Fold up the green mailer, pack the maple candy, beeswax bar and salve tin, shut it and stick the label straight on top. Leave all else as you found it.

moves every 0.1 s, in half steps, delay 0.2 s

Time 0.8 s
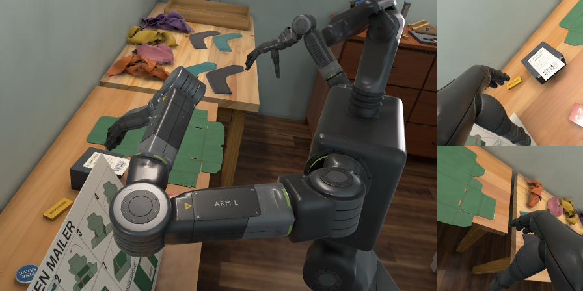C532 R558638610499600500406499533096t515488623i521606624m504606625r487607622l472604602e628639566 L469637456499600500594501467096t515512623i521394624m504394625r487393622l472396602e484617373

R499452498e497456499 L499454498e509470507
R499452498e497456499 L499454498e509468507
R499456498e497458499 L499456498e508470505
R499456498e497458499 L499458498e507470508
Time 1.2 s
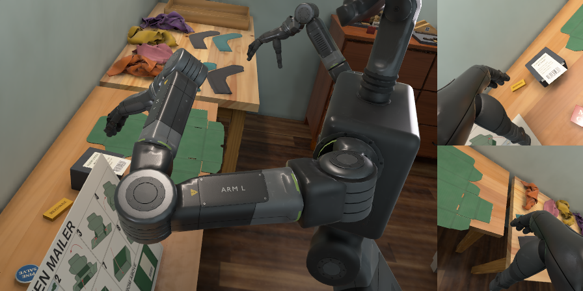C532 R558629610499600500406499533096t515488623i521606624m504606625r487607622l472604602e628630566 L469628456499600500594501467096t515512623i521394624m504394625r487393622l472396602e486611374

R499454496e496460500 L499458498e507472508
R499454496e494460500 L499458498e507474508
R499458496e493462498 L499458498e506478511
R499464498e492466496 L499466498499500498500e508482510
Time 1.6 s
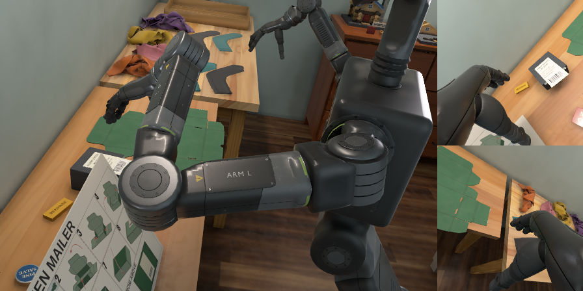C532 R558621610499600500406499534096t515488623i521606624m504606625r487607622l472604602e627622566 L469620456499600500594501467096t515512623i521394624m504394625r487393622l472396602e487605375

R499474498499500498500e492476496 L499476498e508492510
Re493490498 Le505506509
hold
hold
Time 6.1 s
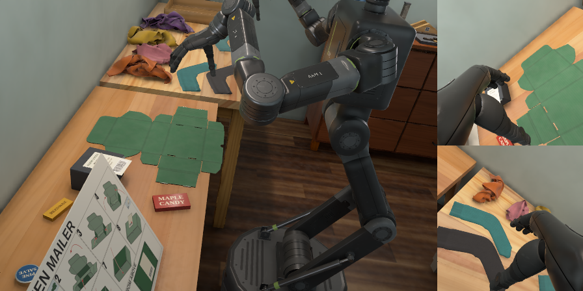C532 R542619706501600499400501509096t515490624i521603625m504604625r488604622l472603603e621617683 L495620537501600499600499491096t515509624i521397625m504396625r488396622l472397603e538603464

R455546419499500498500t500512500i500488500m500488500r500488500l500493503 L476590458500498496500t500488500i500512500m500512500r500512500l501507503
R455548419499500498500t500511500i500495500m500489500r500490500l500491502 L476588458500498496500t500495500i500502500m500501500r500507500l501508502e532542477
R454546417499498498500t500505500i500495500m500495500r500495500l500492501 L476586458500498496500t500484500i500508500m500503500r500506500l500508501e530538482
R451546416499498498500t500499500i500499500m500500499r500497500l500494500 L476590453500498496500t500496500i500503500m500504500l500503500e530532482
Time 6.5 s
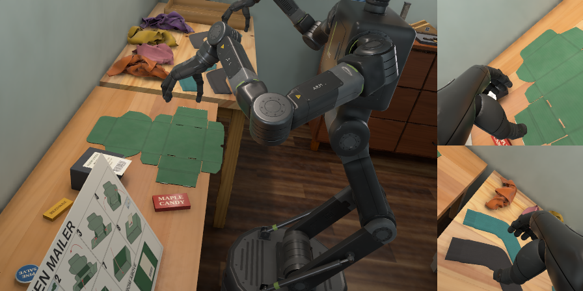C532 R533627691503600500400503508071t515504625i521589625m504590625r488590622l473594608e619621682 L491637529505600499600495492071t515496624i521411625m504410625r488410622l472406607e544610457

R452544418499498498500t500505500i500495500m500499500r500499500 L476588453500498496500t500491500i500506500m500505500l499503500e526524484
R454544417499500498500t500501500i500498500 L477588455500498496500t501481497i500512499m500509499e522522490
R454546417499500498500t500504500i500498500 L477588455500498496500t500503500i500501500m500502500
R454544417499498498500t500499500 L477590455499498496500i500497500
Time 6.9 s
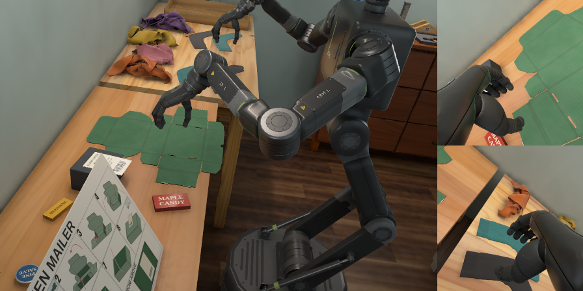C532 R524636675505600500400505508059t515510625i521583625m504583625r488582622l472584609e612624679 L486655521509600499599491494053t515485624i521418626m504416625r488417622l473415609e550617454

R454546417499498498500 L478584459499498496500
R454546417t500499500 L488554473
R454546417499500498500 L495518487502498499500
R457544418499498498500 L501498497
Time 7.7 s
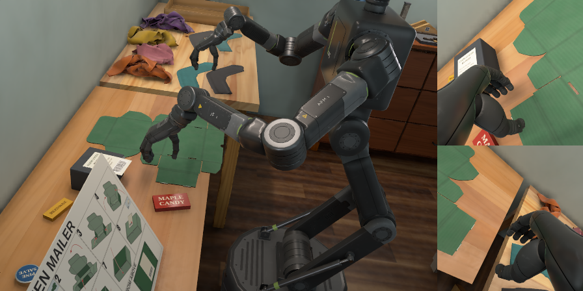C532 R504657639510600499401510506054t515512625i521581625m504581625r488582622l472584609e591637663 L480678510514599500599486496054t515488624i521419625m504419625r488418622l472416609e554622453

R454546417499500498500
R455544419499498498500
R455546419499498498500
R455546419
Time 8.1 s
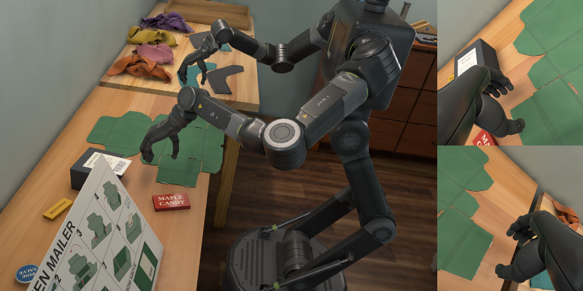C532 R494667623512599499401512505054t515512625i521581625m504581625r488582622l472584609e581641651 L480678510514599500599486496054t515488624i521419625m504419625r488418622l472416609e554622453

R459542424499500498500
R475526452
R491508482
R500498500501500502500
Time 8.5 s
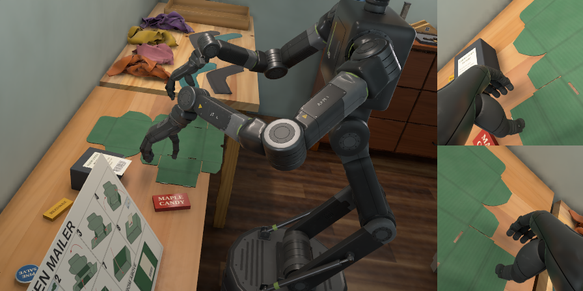C532 R485676607514599499401514504054t515512625i521581625m504581625r488582622l472584609e573642638 L480678510514599500599486496054t515488624i521419625m504419625r488418622l472416609e554622453

hold
hold
R503498501
hold
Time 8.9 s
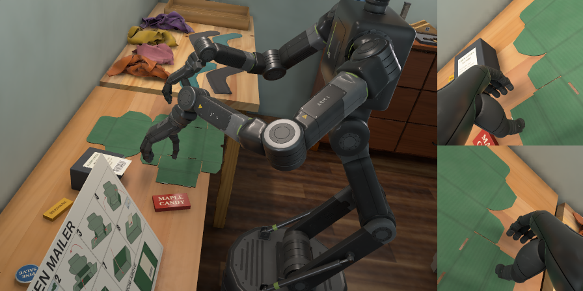C532 R484678604514599499401514504054t515512625i521581625m504581625r488582622l472584609e571642636 L480678510514599500599486496054t515488624i521419625m504419625r488418622l472416609e554622453

L503496501
R505496502
hold
hold
hold
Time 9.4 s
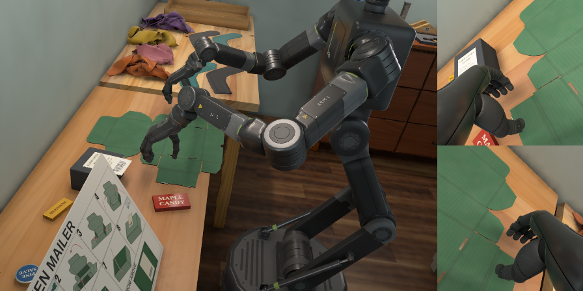C532 R484678604514599499401514504054t515512625i521581625m504581625r488582622l472584609e571642636 L480678510514599500599486496054t515488624i521419625m504419625r488418622l472416609e554622453

R507524519 L507524519
R515548535 L513548536
R514558533 L513558534
R507546514 L506544515498502501500
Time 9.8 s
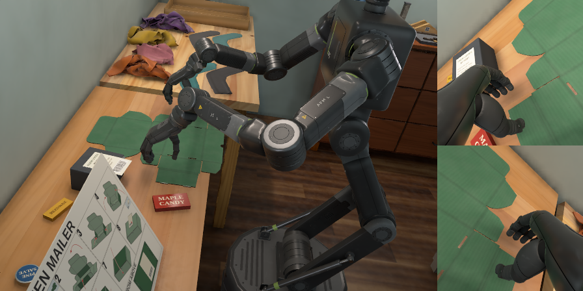C532 R485680607514599500401514504054t515512625i521581625m504581625r488582622l472584609e572643637 L480681512514599500599486496054t515488624i521419625m504419625r488418622l472416609e554623454

R503534501 L503534501
R501526497 L503528497
R502518499 L502518499
R502514499 L501512502
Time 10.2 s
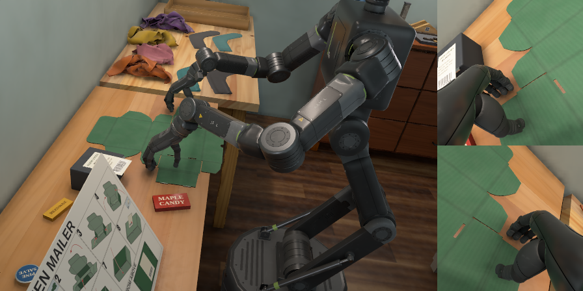C532 R486690610514599499401514504054t515512625i521581625m504581625r488582622l472584609e576645638 L481690515514599499599486495054t515488624i521419625m504419625r488418622l472416609e555627458

Ri500501500
L504508500
hold
Ri500502500 Lm500499500
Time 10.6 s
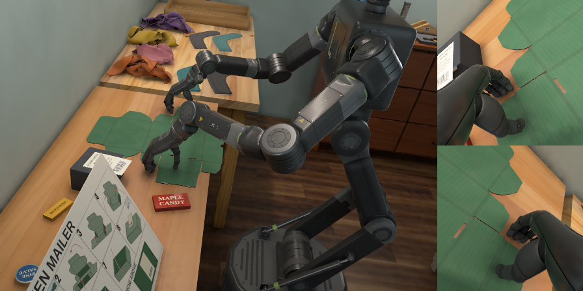C532 R486691609513599499401513504054t515512625i521580625m504581625r488582622l472584609e577646637 L481691515513599499599487495053t515488624i521420625m504419625r488418622l472416609e555628459

Li501498500
R509504501 L509504501
R515500501i501503501 L517500500i501497501
R528498500 L529498502m500499501e505496485
R539498502 L539498502
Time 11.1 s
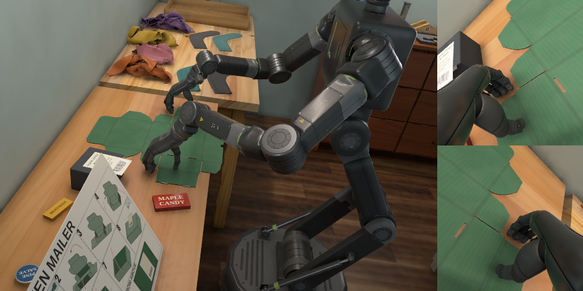C532 R486691609513599499401513504054t515512625i521581625m504581625r488582622l472584609e577646637 L481691515513599499599487495054t515488624i521419625m504419625r488418622l472416609e555628458

R549500505i500498500 L548500503i500502500m500501500
R551500506i500497500 L551500506i500503500
R552500508i500498499 L551500506i500504500
R550500507i500498499 L551500506
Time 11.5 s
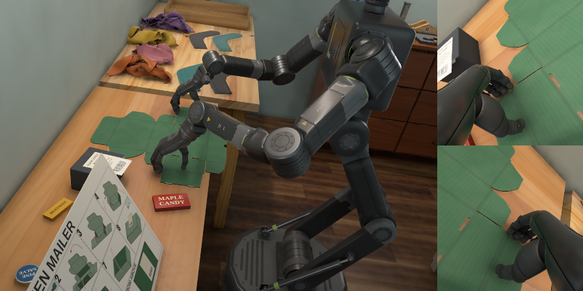C532 R493691610513599499401513504056t515512625i522583626m504582625r488582622l472584609e582648640 L488691515513599499599487495056t515488624i521416626m504418626r488418622l472416609e557628455

R545500507 L549500505i500504500
R542498504i499499500 L544500503
R533498503 L533500503i499503499
hold
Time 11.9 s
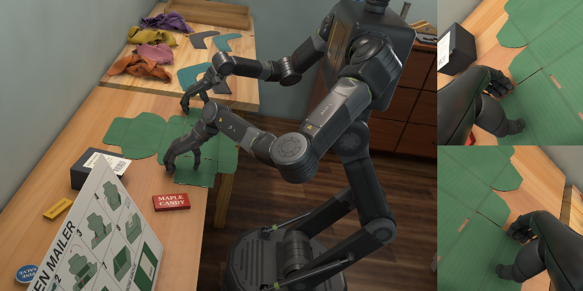C532 R502691611514599499401514504055t515512625i522581625m504582625r488582622l472584609e590650644 L498691516513599499599487495054t515488624i521418626m504419625r488418622l472416609e561629451

hold
hold
Li500498500m500499500
L502498499
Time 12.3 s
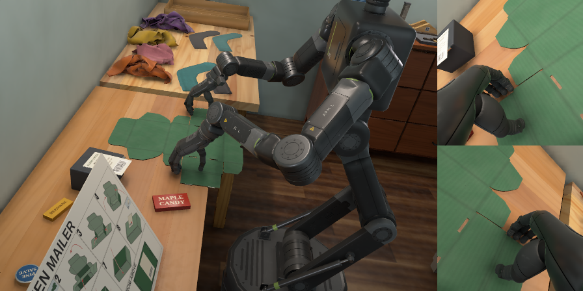C532 R505691611514599499401514504054t515512625i521581625m504582625r488582622l472584609e593651646 L501691517514599499599486495053t515488624i521421625m504419625r488418622l472416609e563630450

R498496501i500501500 L497496499
R490494502 L489492500
R487484500 L487482500
R492470501 L493470503
R500468500 L498470501
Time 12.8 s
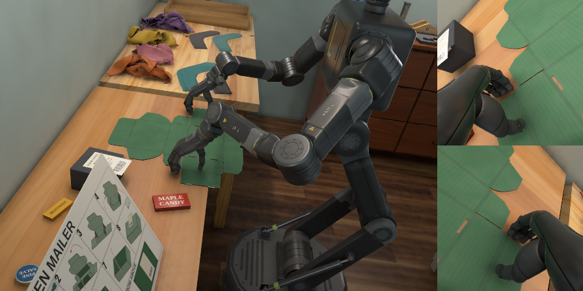C532 R505691611514599499401514504054t515512625i521581625m504581625r488582622l472584609e592650645 L500691516514599499599486495054t515488624i521419625m504418625r488418622l472416609e563629451

L502480499
hold
hold
R500498500 L501498502
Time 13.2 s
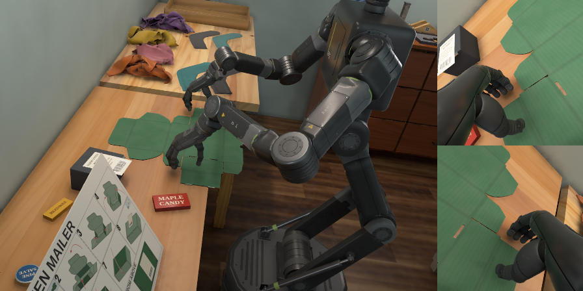C532 R503686611514599499401514504055t515512625i521582625m504581625r488582622l472584609e590649646 L499686516514599499599486495054t515488624i521419625m504418625r488418622l472416609e562628450

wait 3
R502498499
hold
hold
R500498500
hold
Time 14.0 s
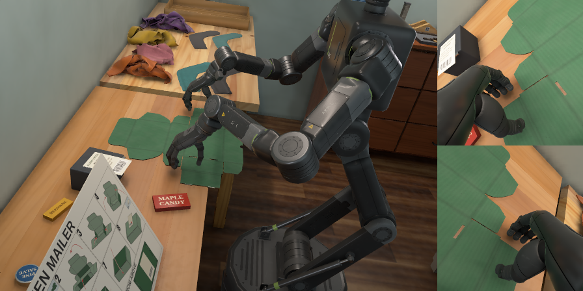C532 R503686611514599499401514504055t515512625i521582625m504581625r488582622l472584609e590649646 L499686517514599499599486495054t515488624i521419625m504418625r488418622l472416609e561628450

R504496494t500497500i500503500m500503500r500503500l500503500 L498496501501502502500
R522490468499494503500t500491500i500508500m500509500r500508500l501506500 L480482499502516510500
R540482436500486506500t500487500i500512500m500513500r500512500l501509499 L460466496504532522500e498472477
R548482418501482508500t500490500m500510500r500510500 L451460495506544528500
R546486412501482508500l500505498 L458464496507546530500
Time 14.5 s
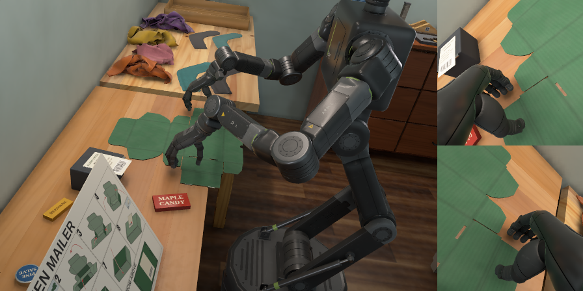C532 R504686609514599499401514503060t515509625i521585625m504585625r488585622l472587609e590650645 L497685517512599499599488491054t515488624i521419625m504418625r488418622l472416609e561627450

R542492412498484507500 L468472501511544530500
R537498409498486507500 L478478504513544529500
R531506401499488509500 L485486506517544528500
R527512396499490509500 L492490507518542525500
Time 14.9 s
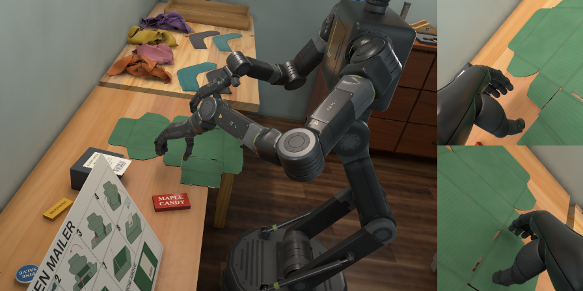C532 R513683592508600501401508491080t515499625i521594625m504594625r487595622l473593608e594653641 L488678516492600503592508462054t515488624i521419625m504418625r488418622l472416609e563622444

R523514412498492507500 L496494506517538522500
R516514439498494505500 L498494505515532518500
R511514460498496505500 L499494509516528515500e471438492
R506512476 L500496517515522511500e452420503
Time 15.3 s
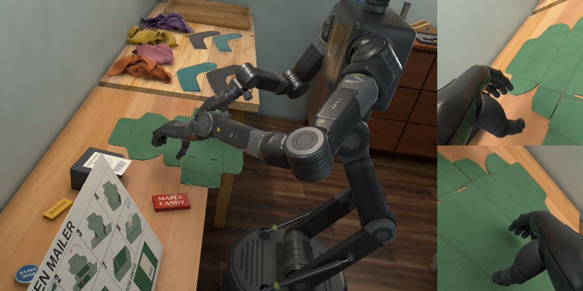C532 R519685573502600501401502484080t515499625i521594625m504594625r488595622l473594607e595657631 L485676518478596518574529439054t515488624i521419625m504418625r488418622l472416609e565617439

R503508490 L500496511510516509500e441410513
R501506502 L499498496505510507500e449416517
R501504504 L501498491504508505500
R501504502 L502498493506508504500
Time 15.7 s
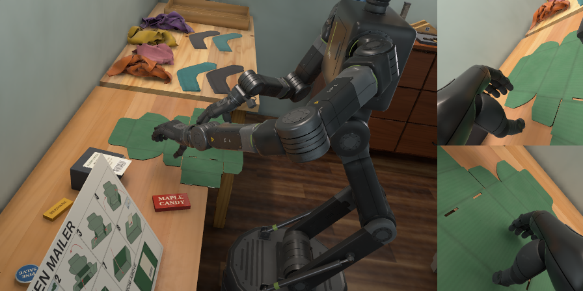C532 R520688567500600500402500482080t515499625i521594625m504594625r487595622l473594607e596659627 L484676520473591531560541432054t515488624i521419625m504418625r488418622l472416609e557603439

R503504501 L504500500506510504500
R503504501 L503498503506512504500
R503504501 L503500503506512504500
R501512502 L505500507514522510500
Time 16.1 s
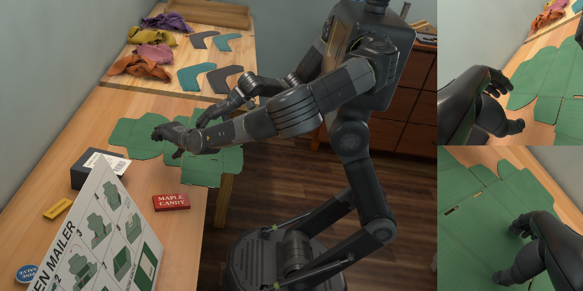C532 R520689567500600500402500482080t515499625i521594625m504594625r487595622l473594607e597659627 L484675519472589536554546430054t515488624i521419625m504418625r488418622l472416609e551594442

R501518502e500498504 L505500509522532513500e484518525
R501514502 L507502506517526511500
R501504502 L505502502508512504500
L503498503
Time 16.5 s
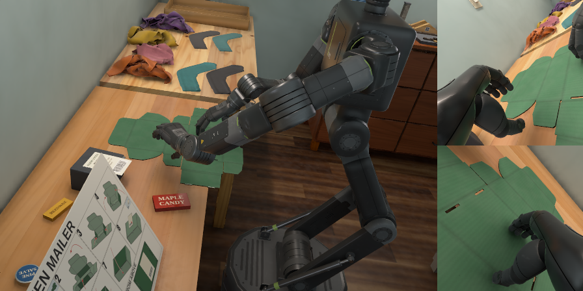C532 R520691567500600500402500482080t515499625i521594625m504594625r487595622l473594607e597659627 L484675520472583549540556428054t515488624i521419625m504418625r488418622l472416609e547594446

hold
hold
hold
Rm500502500
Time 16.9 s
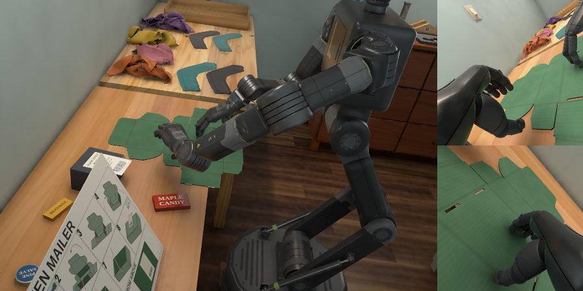C532 R520692567499600500402499482080t515499625i521594625m504594625r487595622l473594607e597659628 L485676521474581553536559427054t515488624i521419625m504418625r488418622l472416609e547596447

hold
Rm500502500
Rm500502501
Rt500499499
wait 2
R503504501500500506500 L500512504e500516504
R504504500501500515500t500500501m500503501 L500526506e502532506
R507502502503500518500 L501538508
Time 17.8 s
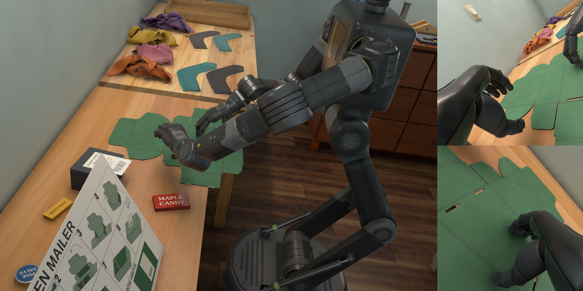C532 R520692567499600500402499482080t515499624i521594625m504594625r487595622l473594607e597659628 L485676521474581553536559428054t515488624i521419625m504418625r488418622l472416609e547596447

R507502502503500518500 L500536506
R507504502500500517500t500501500 L500534506
R505504502499500515500m500502499 L501532508
R505504502500500511500t501505501i500497501m500500499 L501522519
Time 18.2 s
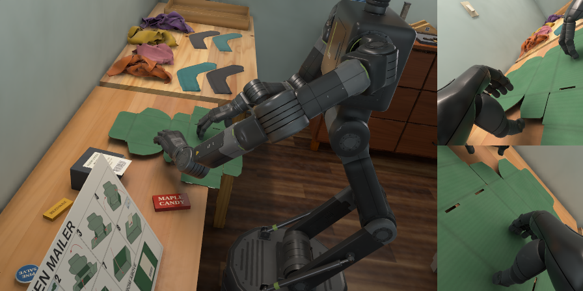C532 R520692566488599501402489482081t515499625i521594625m504596626r487595622l473594607e601660629 L485682521474581553536559427054t515488624i521419625m504418625r488418622l472416609e547602449

Rt501510501i500495501m500498500 L501508532
Rt501509501i500496501 L501498538
R499502503501500497500i500498500 L503498535
R497504503501500491500 L502498523
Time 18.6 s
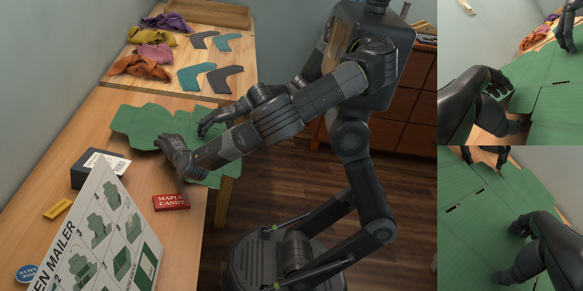C532 R520692566481598500403481482080t514500625i521592626m504597625r487595622l473594607e605660630 L485687525474581553536559428054t515488624i521419625m504418625r488418622l472416609e546606452

R495504504499500485500t500504500i500501500
R495504504499500481500t500502500i500502500m500498500 L501498502t500499500
R495504504501500478500t500501500i500502500 L500496504
R494502502500502472500t500499500i500502500m500499500 L498484511t500498500
